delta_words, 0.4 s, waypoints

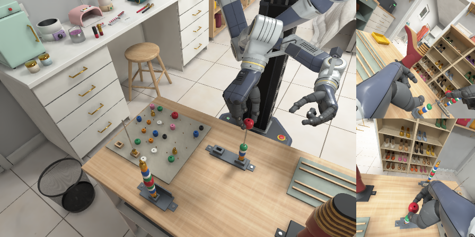R 145 456 420, 20 93 -32, -85 0 -53, 12, tips 15 27 124, 15 63 125, 6 45 65, -10 42 57, -21 41 52. L 302 480 456, -93 18 -32, -32 0 95, 21, tips 15 -21 125, 15 -72 125, 6 -44 74, -10 -40 66, -22 -39 60. Base. Camera 652, -7 71 70, 100 9 0

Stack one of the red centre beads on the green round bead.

R down 18 away 1 close 12t500508498i501493498m500500500r500500500l501500500 L right 0 tipaway 0 open 1t500500500i500500500m500500499l500500500 B500500500
